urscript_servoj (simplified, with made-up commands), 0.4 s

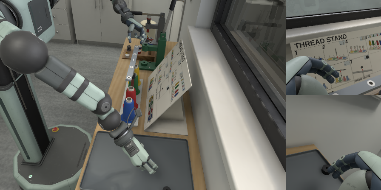R joints 103 44 28 88 21 36 22, 598 -398 839, 48 21 -85, 48 -88 5, 40, tips 12 13 104, 20 66 105, 5 66 105, -8 34 55. L joints 136 52 24 122 1 7 -15, 496 134 1023, 0 -71 -71, -100 0 0, 42, tips 13 -12 105, 20 -66 105, 5 -67 105, -8 -34 56. Torso joints 756. Base. Camera 559 -787 1430, -1 78 -62, 100 6 7
right: servoj([1.8048, 0.7634, 0.4808, 1.5314, 0.3643, 0.6219, 0.3796])
right: rq_move(127)
right: set_thumb([0.012, 0.013, 0.104])
right: set_index([0.020, 0.066, 0.105])
right: set_middle([0.005, 0.066, 0.105])
right: set_ring([-0.008, 0.034, 0.055])
left: servoj([2.3716, 0.9011, 0.4191, 2.1370, 0.0089, 0.1180, -0.2626])
left: rq_move(124)
left: set_thumb([0.013, -0.012, 0.105])
left: set_index([0.020, -0.066, 0.105])
left: set_middle([0.005, -0.067, 0.105])
left: set_ring([-0.008, -0.034, 0.056])
set_torso([0.756])
set_base([0.000, 0.000, 0.0000])

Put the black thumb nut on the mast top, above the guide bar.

right: servoj([1.6121, 0.6168, 0.6684, 1.1307, 0.7120, 0.4892, 0.6961])
right: set_index([0.020, 0.065, 0.106])
right: set_middle([0.005, 0.065, 0.105])
right: set_ring([-0.009, 0.034, 0.055])
left: servoj([2.3662, 0.9084, 0.4159, 2.1327, 0.0010, 0.1112, -0.2713])
left: rq_move(123)
left: set_thumb([0.013, -0.013, 0.104])
left: set_index([0.020, -0.067, 0.105])
set_base([0.000, 0.000, -0.0001])
